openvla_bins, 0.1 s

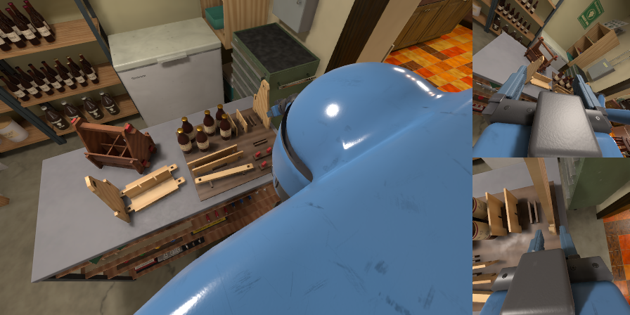R 188 -230 1013, -25 -3 97, 91 -35 22, 34. L -442 335 302, -27 -73 62, 79 -54 -29, 94. Base. Camera 878, 0 -54 -84

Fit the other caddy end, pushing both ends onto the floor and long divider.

126 128 134 128 128 128 92 128 128 128 128 128 128 255 128 128 128
